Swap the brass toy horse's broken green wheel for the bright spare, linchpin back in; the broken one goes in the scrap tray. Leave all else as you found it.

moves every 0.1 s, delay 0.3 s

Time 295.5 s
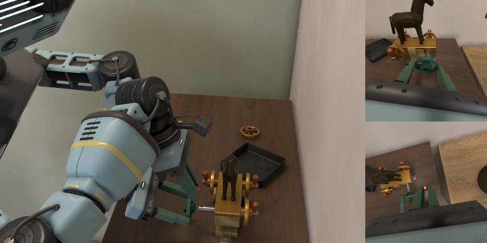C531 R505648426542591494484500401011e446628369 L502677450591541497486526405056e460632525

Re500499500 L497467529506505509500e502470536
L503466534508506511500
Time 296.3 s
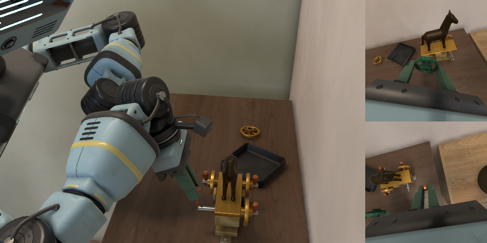C531 R505648426542591494484500401011e446628369 L500655474577563495464537415056e460614552

L537513532509507511500
L539519529509507511500
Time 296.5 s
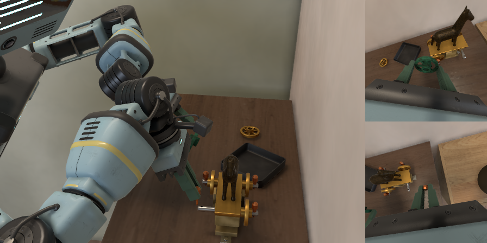C531 R505648426542591494484500401011e446628369 L506653483570571495455539420056e459613561

L539524525508507510500
L538526521507506508500
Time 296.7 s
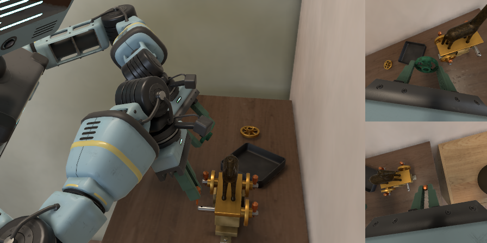C531 R505648426542591494484500401011e446628369 L512654489565576496449539424056e458614566

L538528518506505508500
L537530515506505507500
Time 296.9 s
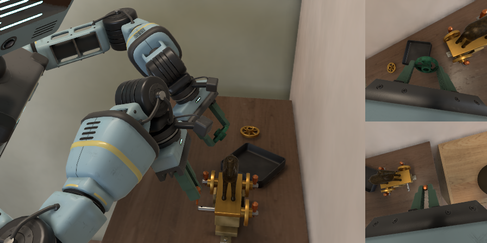C531 R505648426542591494484500401011e446628369 L523660497556583499440539431056e459617567

L532527512505505506500
L525521509505506504500
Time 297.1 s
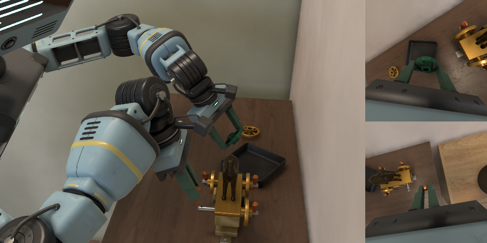C531 R505648426542591494484500401011e446628369 L532666502550587501434539435056e460620565

L514511504509515503500
L504504500513526502500
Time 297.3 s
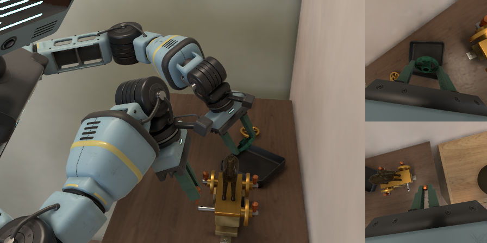C531 R505648426542591494484500401011e446628369 L540673505545589503430537439056e461624561

L500499499517536501500
R500500500 L500499500520544502500
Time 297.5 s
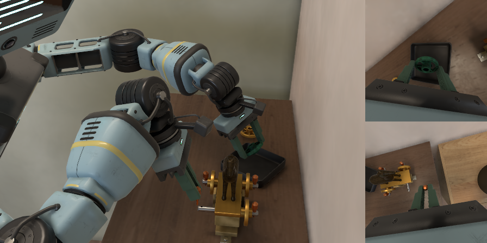C531 R505648426542591494484500401011e446628369 L545677507542591504425537446056e462628556

L500499500521546502500
L500500500522547502500
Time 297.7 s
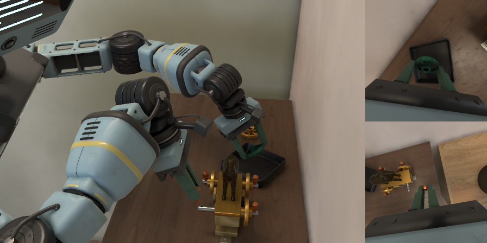C531 R505648426542591494484500401011e446628369 L545678507542591504414541469056e463628554

L499500500522547503500
L499500500521546503500
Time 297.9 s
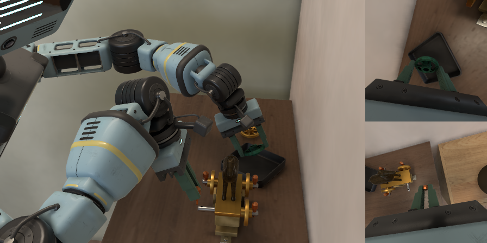C531 R505648426542591494484500401011e446628369 L545677507542591504409542507056e463627554

L500499500521546502500
L500499500521546502500
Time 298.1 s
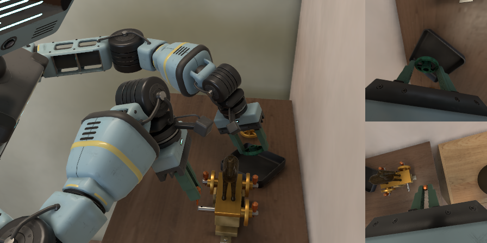C531 R505648426542591494484500401011e446628369 L545677507542590504415538536056e462627554

L500499500519540502500
L500500500515532502500
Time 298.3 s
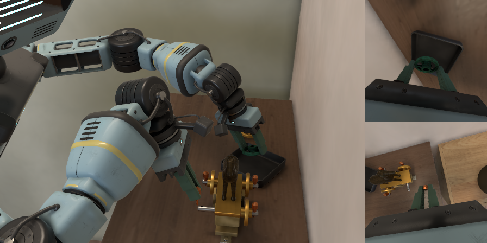C531 R505648426542591494484500401011e446628369 L545677507542591504439525575056e462627554

L500500500509518501500
L500500500503506500500
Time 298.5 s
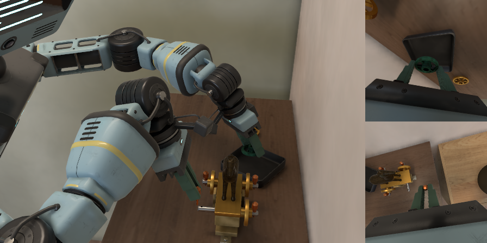C531 R505648426542591494484500401011e446628369 L545677507542591504467511594056e462626554

hold
hold
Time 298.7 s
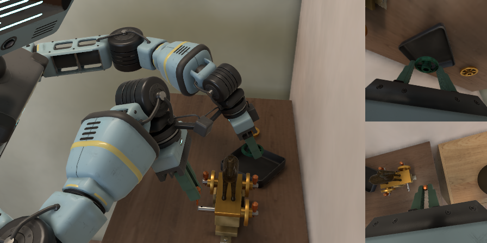C531 R505648426542591494484500401011e446628369 L545677507542591504484503599056e462626554

hold
hold
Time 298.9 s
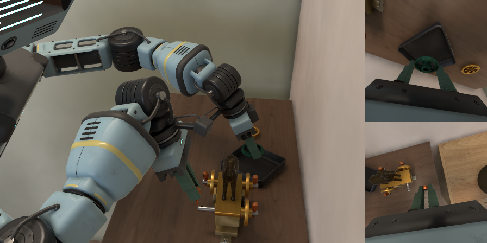C531 R505648426542591494484500401011e446628369 L545677507542591504490500599056e462626554

hold
hold
L500499501
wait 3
L501504500
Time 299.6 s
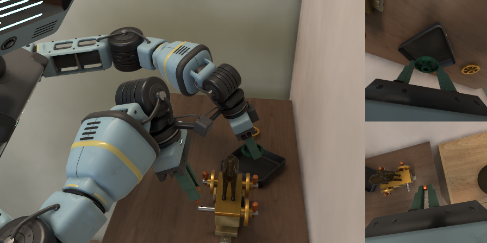C531 R505648426542591494484500401011e446628369 L545677507542591504490500599056e462626554

L501509501
L501515501499500499500
L502519501
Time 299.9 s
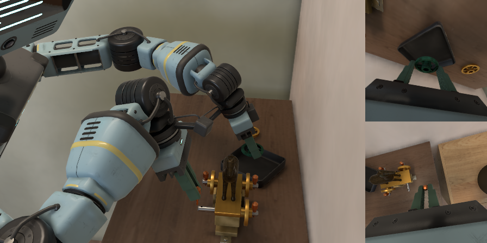C531 R505648426542591494484500401011e446628369 L545677507542591504490500599056e462626554

L501519502
L500516501
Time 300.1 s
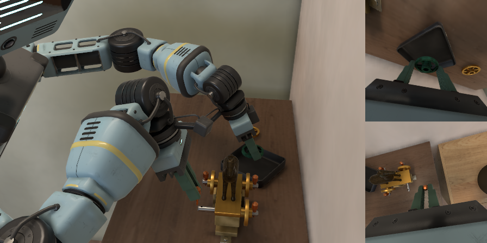C531 R505648426542591494484500401011e446628369 L545679507542591504490500599056e462627554

L500511500
L500507500
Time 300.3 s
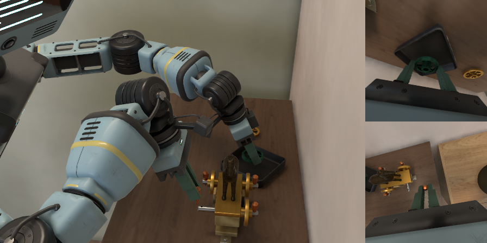C531 R505648426542591494484500401011e446628369 L546683507543590504490501599056e463629554

hold
hold
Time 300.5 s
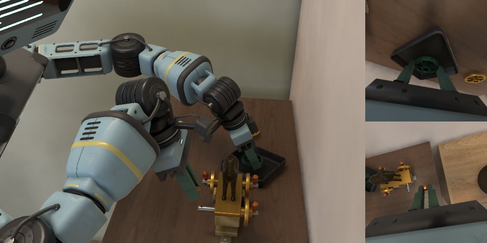C531 R505648426542591494484500401011e446628369 L546687508543590503490501599056e463631555

hold
L500500500500500500511
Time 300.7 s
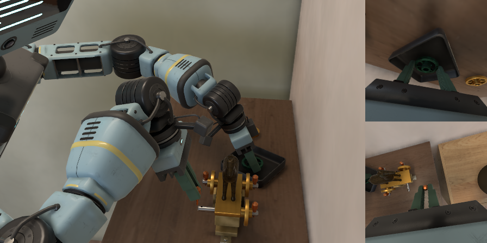C531 R505648426542591494484500401011e446628369 L546689507543590503490501599056e463632554

hold
hold
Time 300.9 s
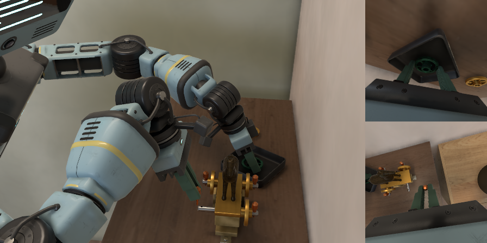C531 R505648426542591494484500401011e446628369 L546689507543590503490501599056e463632555

hold
L500498500
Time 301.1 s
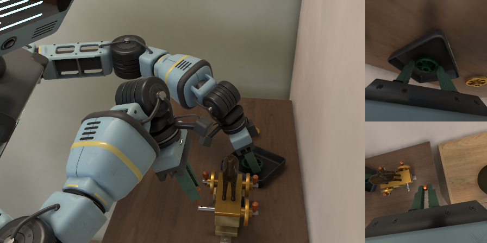C531 R505648426542591494484500401011e446628369 L546689507543590503490501599064e463632555

L500494500
L500487501e499490501
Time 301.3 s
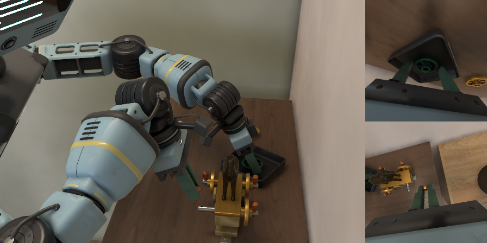C531 R505648426542591494484500401011e446628369 L546689507543590503490501599067e463632555

L500480503
L500476509500499500509
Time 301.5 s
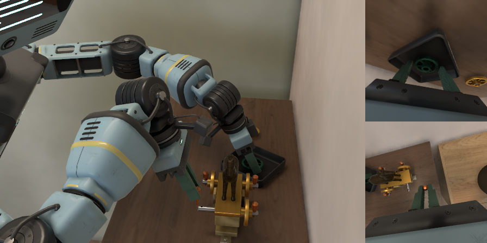C531 R505648426542591494484500401011e446628369 L546689507543590503490501599067e463632555

L501475518
L502479528500499500500
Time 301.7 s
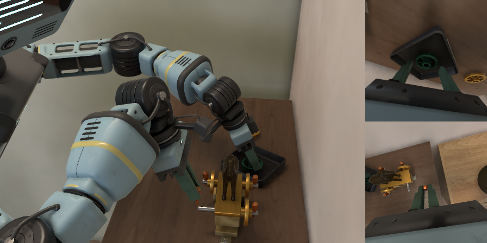C531 R505648426542591494484500401011e446628369 L546686508543590503490501599067e463630555

L503486538500498501500
L503494544500498501500
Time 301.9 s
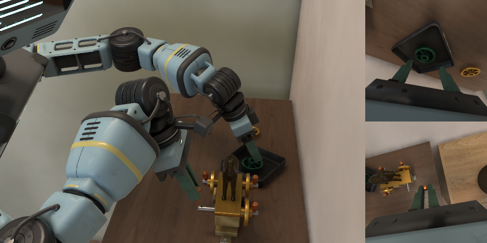C531 R505648426542591494484500401011e446628369 L546680510543590504489501599075e462627556

L503499546500498500500
L503505546500498500500
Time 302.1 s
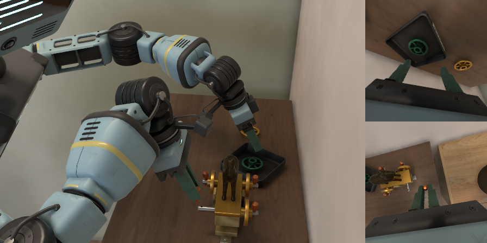C531 R505648426542591494484500401011e446628369 L547675517543590504488501599076e461625560

L503510544501498500500
L502513538501498500500
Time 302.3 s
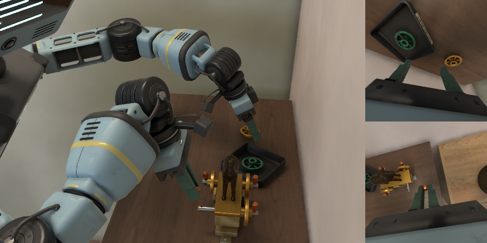C531 R505648426542591494484500401011e446628369 L547674527542590505486501599076e460624566

L502514529500498501500
L501511519
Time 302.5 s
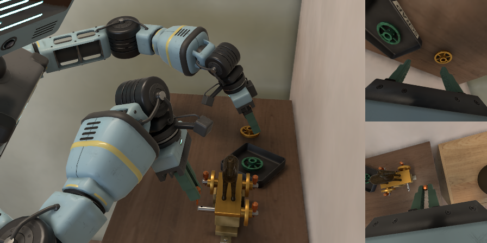C531 R505648426542591494484500401011e446628369 L548676538542590506485501599076e459625573

hold
L500500501
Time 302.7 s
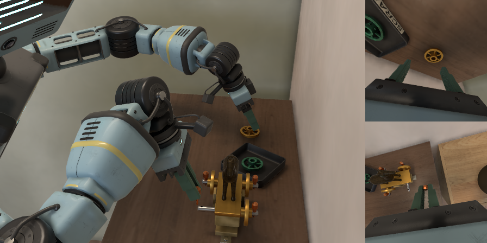C531 R505648426542591494484500401011e446628369 L548679546542590507483500599076e457626577

L500500500
hold
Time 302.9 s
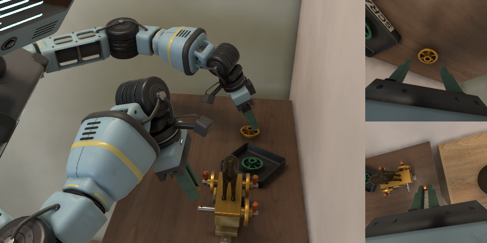C531 R505648426542591494484500401011e446628369 L549681549541591507483500598076e457628579

L501503500
L502507500
L502512500
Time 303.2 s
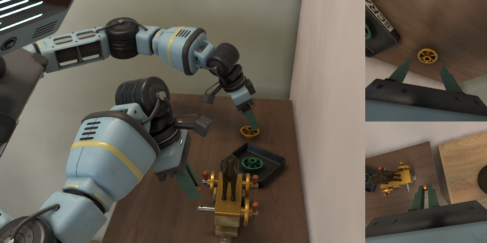C531 R505648426542591494484500401011e446628369 L549681549541591507483500599076e457628579

L502518501501499499500
L502518501
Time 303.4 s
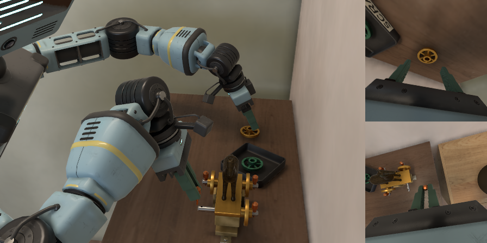C531 R505648426542591494484500401011e446628369 L549681549541591507483500598076e457628579

L501514500500500500500
L500508500
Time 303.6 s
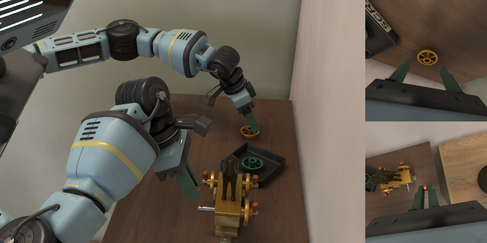C531 R505648426542591494484500401011e446628369 L549683549541591507483500599076e457629579

hold
hold
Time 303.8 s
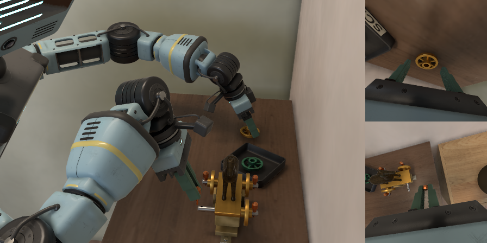C531 R505648426542591494484500401011e446628369 L550688549542590508482500598076e457631578

L500500500500500500472
hold
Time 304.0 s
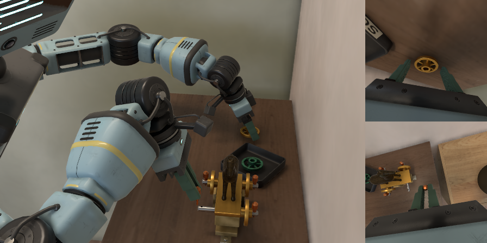C531 R505648426542591494484500401011e446628369 L550690549542590508482500598076e457632578

hold
hold
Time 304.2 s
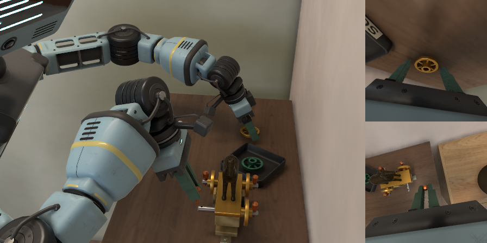C531 R505648426542591494484500401011e446628369 L550690549542590508482500598076e457632578

L500499500
L500492500
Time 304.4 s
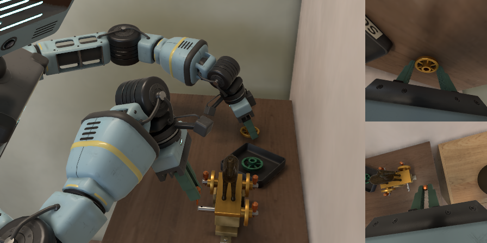C531 R505648426542591494484500401011e446628369 L550690549542590508482500598056e457632578

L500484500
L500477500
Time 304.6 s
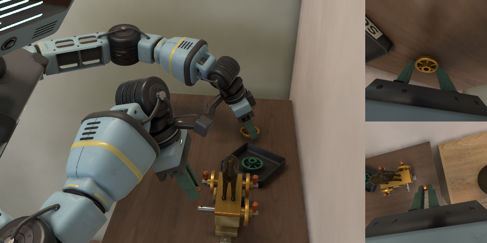C531 R505648426542591494484500401011e446628369 L550690549542590508482500598056e457632578

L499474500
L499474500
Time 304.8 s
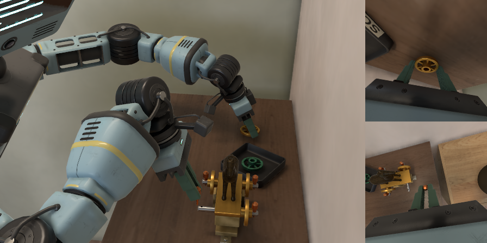C531 R505648426542591494484500401011e446628369 L550688549542590508482500598056e457632578

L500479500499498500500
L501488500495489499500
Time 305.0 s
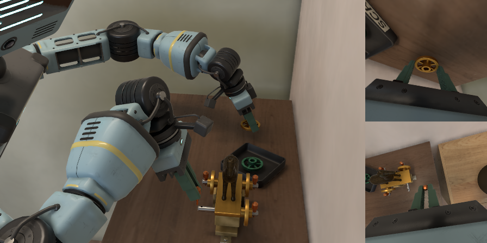C531 R505648426542591494484500401011e446628369 L550684549542590508482500598057e457630578

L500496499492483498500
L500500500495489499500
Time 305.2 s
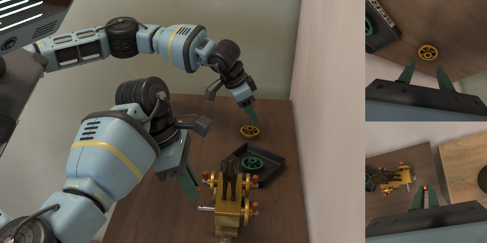C531 R505648426542591494484500401011e446628369 L550677549542590508482500598048e457627578

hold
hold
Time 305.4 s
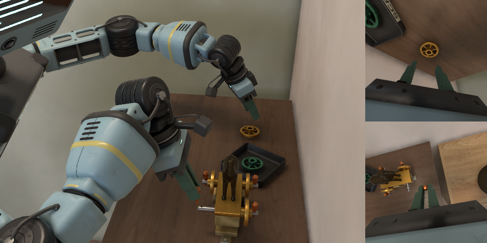C531 R505648426542591494484500401011e446628369 L550675549542590508472505596048e457626578

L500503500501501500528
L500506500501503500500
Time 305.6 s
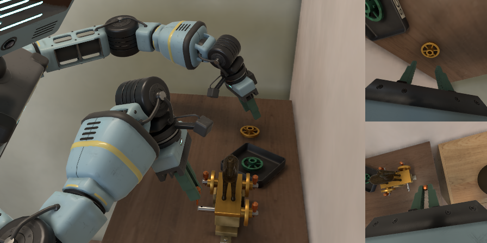C531 R505648426542591494484500401011e446628369 L550675549542590508466508594048e457626578

L500511500502506501500
L500516501503508501500
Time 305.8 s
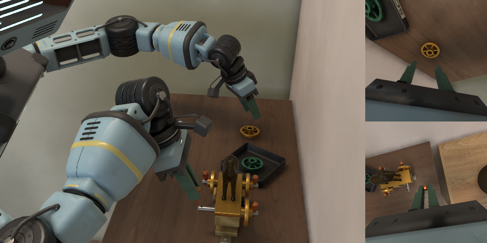C531 R505648426542591494484500401011e446628369 L550675549542590508466508594048e457626578

L500519500504509501500
L499520500504508501500
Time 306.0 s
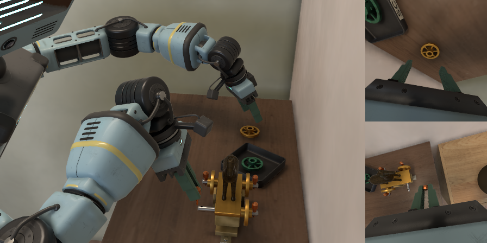C531 R505648426542591494484500401011e446628369 L550677549542590508469507595075e457626578

L500519500502506501500
L500516500501503500500
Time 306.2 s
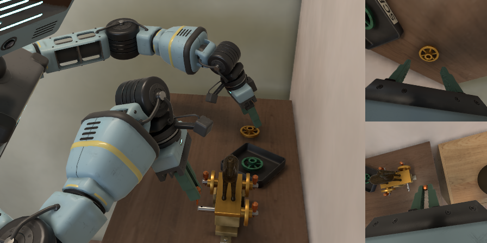C531 R505648426542591494484500401011e446628369 L550681549542591507475504597076e457628578

L500512500
L500508500
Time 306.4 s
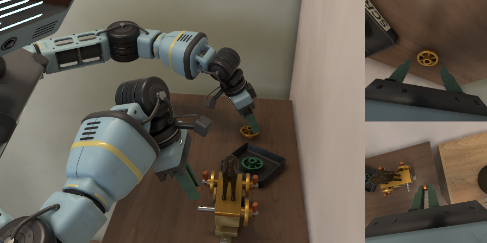C531 R505648426542591494484500401011e446628369 L550685549541591507481501598076e457630578

L500504500
hold
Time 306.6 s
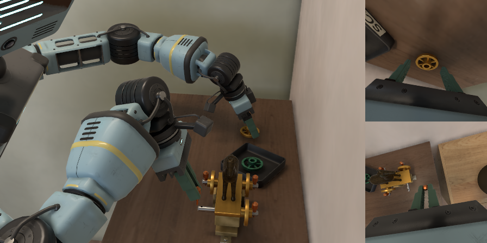C531 R505648426542591494484500401011e446628369 L550689549542591507482500598076e457632579

hold
L500500500500500500472
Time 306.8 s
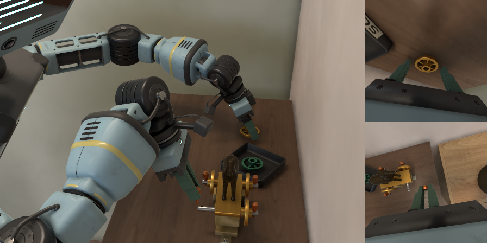C531 R505648426542591494484500401011e446628369 L550690549542591507482500598076e457633579

hold
hold
hold
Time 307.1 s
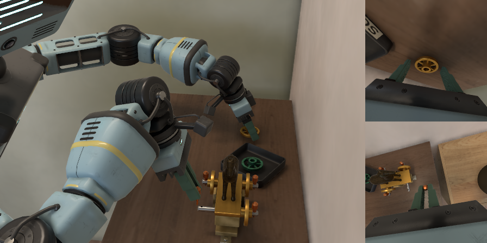C531 R505648426542591494484500401011e446628369 L550690549542591507482500598076e457633579

L500499500
L500492500
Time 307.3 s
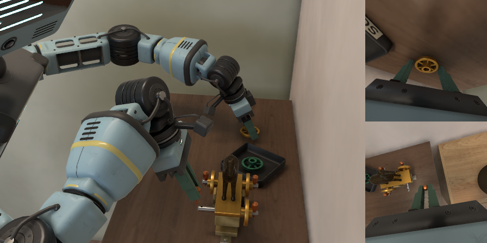C531 R505648426542591494484500401011e446628369 L550690549542591507482500598057e457633579

L500484500
L500477500
